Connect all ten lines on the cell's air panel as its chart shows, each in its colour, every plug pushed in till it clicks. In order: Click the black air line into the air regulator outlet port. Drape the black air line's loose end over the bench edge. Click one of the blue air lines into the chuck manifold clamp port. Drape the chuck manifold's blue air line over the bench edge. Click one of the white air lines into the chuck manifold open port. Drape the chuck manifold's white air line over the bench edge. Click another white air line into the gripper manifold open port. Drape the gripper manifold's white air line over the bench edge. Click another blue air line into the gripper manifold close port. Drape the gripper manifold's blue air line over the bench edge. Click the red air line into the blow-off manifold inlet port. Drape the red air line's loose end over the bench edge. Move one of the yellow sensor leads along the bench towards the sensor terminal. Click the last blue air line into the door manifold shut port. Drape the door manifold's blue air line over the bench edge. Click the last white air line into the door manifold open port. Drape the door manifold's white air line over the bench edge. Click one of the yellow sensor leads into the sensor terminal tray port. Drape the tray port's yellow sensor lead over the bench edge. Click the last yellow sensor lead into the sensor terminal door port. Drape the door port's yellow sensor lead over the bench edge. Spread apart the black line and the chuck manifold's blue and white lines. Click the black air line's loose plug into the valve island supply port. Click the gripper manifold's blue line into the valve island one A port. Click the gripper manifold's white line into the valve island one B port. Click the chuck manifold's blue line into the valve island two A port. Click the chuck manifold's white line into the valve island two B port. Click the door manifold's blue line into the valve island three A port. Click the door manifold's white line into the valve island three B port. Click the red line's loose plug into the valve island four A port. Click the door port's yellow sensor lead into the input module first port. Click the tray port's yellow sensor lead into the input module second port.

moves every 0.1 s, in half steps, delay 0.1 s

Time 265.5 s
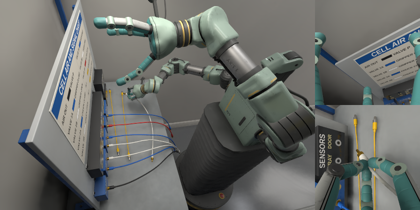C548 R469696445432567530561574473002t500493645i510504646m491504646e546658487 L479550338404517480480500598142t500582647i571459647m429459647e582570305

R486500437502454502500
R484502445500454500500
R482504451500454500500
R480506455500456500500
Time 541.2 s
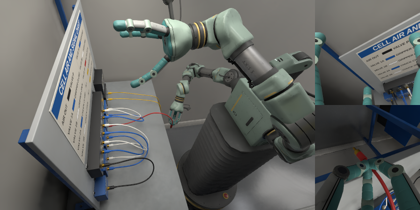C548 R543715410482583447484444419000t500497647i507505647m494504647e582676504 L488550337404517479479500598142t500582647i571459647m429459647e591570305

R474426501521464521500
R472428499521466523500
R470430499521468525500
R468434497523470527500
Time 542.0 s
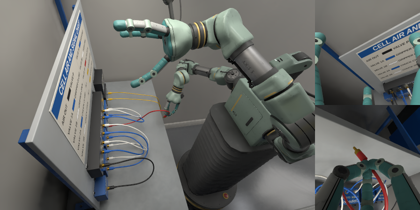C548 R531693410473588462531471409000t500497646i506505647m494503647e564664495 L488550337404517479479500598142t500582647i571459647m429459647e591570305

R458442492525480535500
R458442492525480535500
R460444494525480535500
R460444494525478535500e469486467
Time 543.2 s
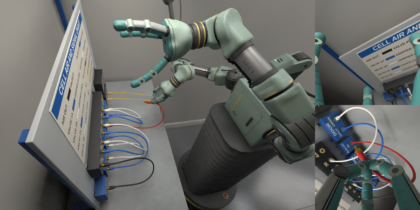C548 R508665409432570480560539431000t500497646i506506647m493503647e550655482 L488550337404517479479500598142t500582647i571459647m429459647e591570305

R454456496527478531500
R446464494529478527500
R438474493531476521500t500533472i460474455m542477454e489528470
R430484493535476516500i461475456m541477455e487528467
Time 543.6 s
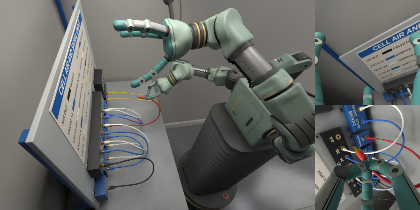C548 R498658408423560481560560447000t500497646i505506647m493503647e549657479 L488550338404517479479500598142t500582647i571459647m429459647e591570305

R426492495538474512500t500531474i462475459m540478458
R424494495540474512500t500532474
R424496497540474512500i461475457m541477456
R424496497538476512500t500533473i461474456m541477455
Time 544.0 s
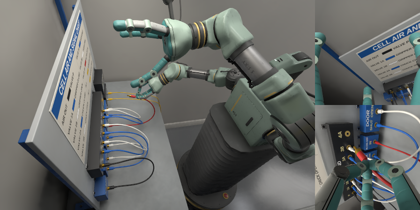C548 R485657408421559482562573471000t500498646i505506647m493503647e546660474 L488550337404518479479500598142t500582647i571459647m429459647e591570305

R426498497538476510500t500533472i461474455m542476454
R430504493534478509500t500534471i460474453m542476453
R438512493530480509500t500534470i460473452m543476451
R446524492524484509500t500535470i459473451m543476450
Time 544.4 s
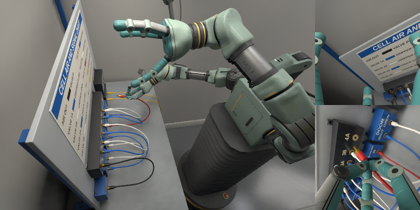C548 R471657407421559484560580497000t500498646i505506647m493503647e544660469 L488550337404517479479500598142t500582647i571459647m429459647e591569305

R456534492518486507500t500535469i459473450m544476449
R464538492512490507500i459473449
R472534493506492506500e503530486
R482524493
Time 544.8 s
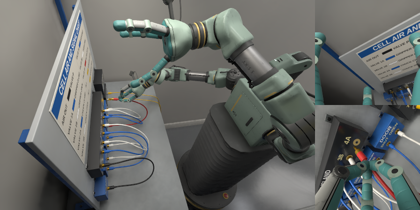C548 R463663406420557484557582510000t500498646i504507647m493503647e544663467 L488550337404517479479500598142t500582647i571459647m429459647e591569305

R490516496502498504500
R496506498
hold
hold
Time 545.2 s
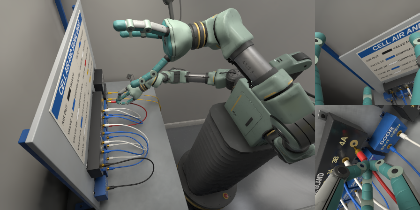C548 R461666406419556483555583512000t500498646i504507647m493503647e545665467 L488550337404517479479500598142t500582647i571459647m429459647e591570305

hold
R496496498502496492500
R488494495503494484500
R482492495505492478500
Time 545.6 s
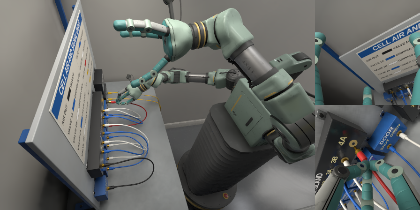C548 R460667405421559482558581513000t500498646i504507647m493503647e544664466 L488550338404517479479500598142t500582647i571459647m429459647e591570305

R482492493505494478500
R488494495
R496494498500498492500
R502496498500498498500
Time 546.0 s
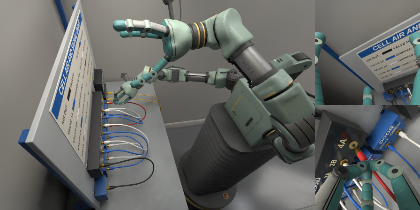C548 R457666405428567481565574516000t500498646i504507647m493503647e541659462 L488550337404518479479500598142t500582647i571459647m429459647e591570305

hold
hold
hold
R502496500
R498496500
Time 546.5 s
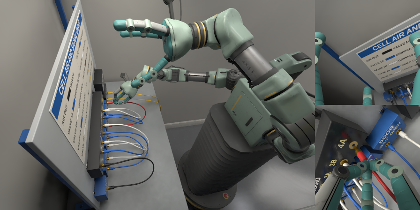C548 R457666405428567481565574517000t500498646i504507647m493503647e541659462 L488550337404517479479500598142t500582647i571459647m429459647e591570305

R494496498
R490496496
R490496496
R490496496
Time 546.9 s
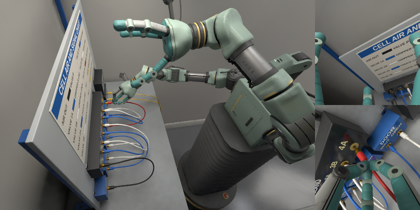C548 R455666405428567481565574517000t500498646i504507647m493503647e541659461 L488550337404517479479500598142t500582647i571459647m429459647e591570305

R492496498
R492496498
R492496498
R490496496
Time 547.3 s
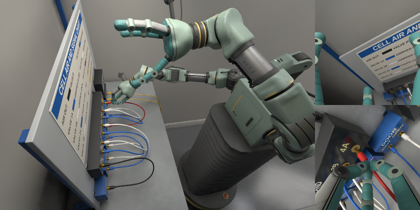C548 R454666405429567481565574517000t500498646i504507647m493504647e540658460 L489550338404517479479500598142t500582647i571459647m429459647e591570305

R488496496
hold
hold
hold
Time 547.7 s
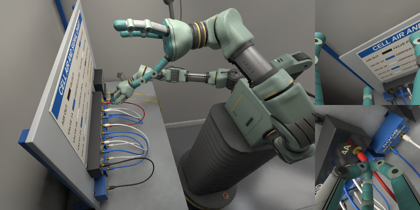C548 R453666404429567481565574517000t500499645i504507647m493504647e540658459 L489550338404517479479500598142t500582647i571459647m429459647e591570305

R500498498i460472450
R502498498t500525479i466476464m536479463
Rt500505494i487488487m516491487
R504500500500502502500t500487500i507500498m496503498
R504500500498502508500t500485501i511502499m492505499
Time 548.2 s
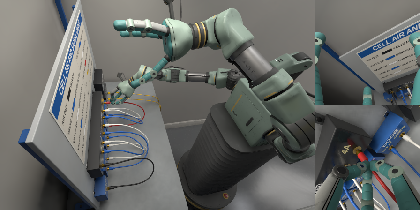C548 R453666404429567481565574517000t500496645i505507647m493503646e540658460 L488550337404517479479500598142t500582647i571459647m429459647e591570305

R504502498497502514500t500488502i511502500m492506500
R504504498495502524500i507502502m493505501
R504504498493502534500t500499501i502501501m497503501
R504506498490504540500m500500501
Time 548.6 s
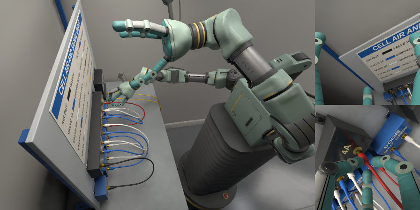C548 R452667404422560481558580515020t500483646i516508646m484509646e542663463 L488550337404518479479500598142t500582647i571459647m429459647e591570305

R504506496490504542500i499500500m501499500
R502506496490504542500
R502506496490502542500m501499500
R500506496490502542500
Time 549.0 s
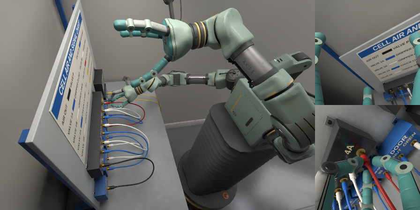C548 R452668404410538480537592508019t500483647i515509647m485509647e547673466 L488550337404517479479500598142t500582647i571459647m429459647e591570305

R502506494490502540500
R502504494493504534500
R504502496495502526500
R502500498497502516500
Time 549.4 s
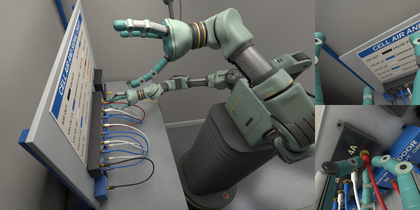C548 R452668403404517480516599503018t500483647i515509647m485508647e552682466 L488550338404517479479500598142t500582647i571459647m429459647e591570305

hold
hold
Rt500505500i496498500m504498500
Rt500506500m505497500
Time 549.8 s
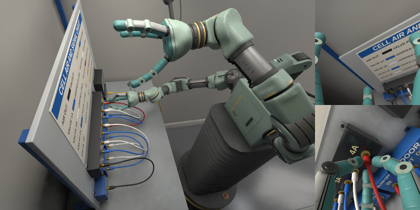C548 R452669403403512480512599502018t500483647i515509647m485508647e553684466 L488550337404517479479500598142t500582647i571459647m429459647e591570305

Rt500506500i495497500m505497500
Rt500506500i495497500m505497500
Rt500506500i495497500m505497500
Rt500500499i495497499m501500499
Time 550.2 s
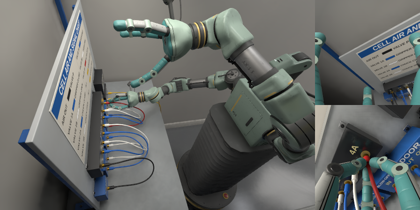C548 R452669403403512480512599502006t500490648i510506647m490506648e553684466 L488550337404517479479500598142t500582647i571459647m429459647e591570305

Rt500508496i491495495m510494494
R498494498t500509496i490494494m511493494
R494492496t500510496i490494494m513493494
R492492496t500510495i488493493m513493493
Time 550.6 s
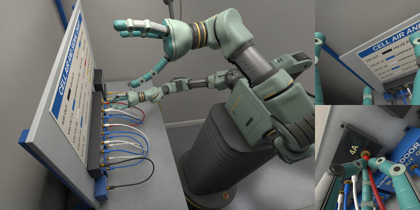C548 R452669403403512480512599502003t500492647i509505647m491505648e553683466 L488550337404517479479500598142t500582647i571459647m429459647e591570305

R488494495t500510495m514492492
R486496495t500511495i486492492m515491491
R484498495t500512494i485491491m516490490
R482498495i484491490m517490489
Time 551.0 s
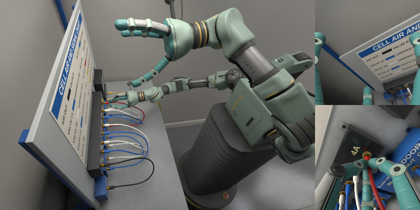C548 R451668403403512480512599502003t500493647i509505647m491506648e552683465 L489550338404517479479500598142t500582647i571459647m429459647e591570305

R478498495t500513493i483490489m518489489
R476496495t500512493i484490490
R478496493
R482496495t500513493i482489489m519488488
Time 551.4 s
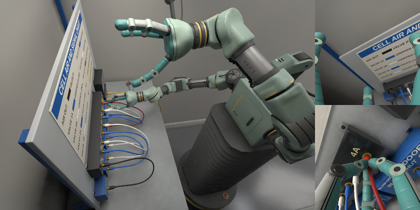C548 R450668403403512480512599502002t500493646i508505647m491506647e551682464 L489550338404517479479500598142t500582647i571459647m429459647e591570305

Rt500514492i481489488m520487487
Rt500515492i480488487m521486486
Rt500516491i479488486m522486485
Rt500514492i481489488m520487487
R484498495t500510495i487492492m515490492
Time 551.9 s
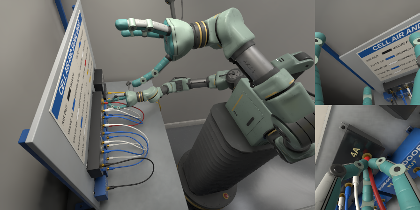C548 R450668403403512480512599502002t500494646i508505647m491507647e551682464 L489550338404517479479500598142t500582647i571459647m429459647e590570305

R490498498t500506498i492495496m510493496
R496500498t500505498
R498502498t500501498i495497497m506495496
R498502498t500494499i502501498m498500498
R500500498t500489500i507504499m493503499
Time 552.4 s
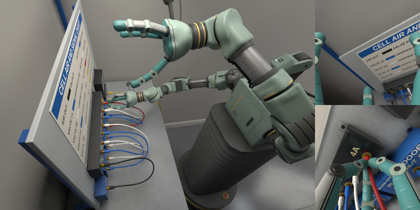C548 R450668403403512480512599502005t500491646i510505646m490505647e552683465 L488550337404518479479500598142t500582647i571459647m429459647e591570305

R502498498t500489501i507505500m493504500
Rt500491501i506504501m494504501
Rt500497501
R506494500t500501500i501501500m499501500
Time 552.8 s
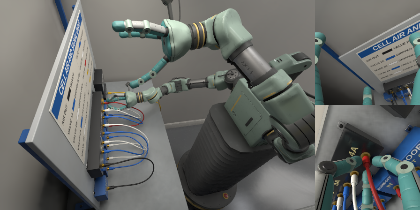C548 R450669403403512480512599502023t500480647i517509646m483510647e552683465 L488550337404518479479500598142t500582647i571459647m429459647e591570305

Rt500501500
hold
Rt500498500i501501500m499501500
R506492498
R510484498e500502496
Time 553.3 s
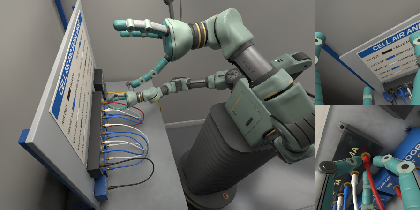C548 R450669403403512480512599502024t500480647i517510646m483510647e552683465 L488550337404517479479500598142t500582647i571459647m429459647e591570305

R516470501
R522462503498500500500
R534452509494500496500
R543448514488500492500
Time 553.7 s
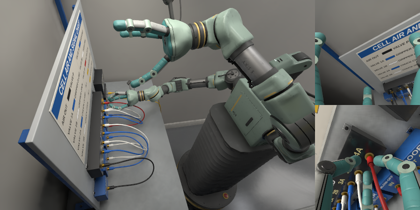C548 R452664404403512480512599501026t500479647i518510646m482511647e552682466 L488550337404517479479500598142t500582647i571459647m429459647e591570305

R553450520483500487500
R559454525475500481500
R563460531469500477500
R567462533465500475500
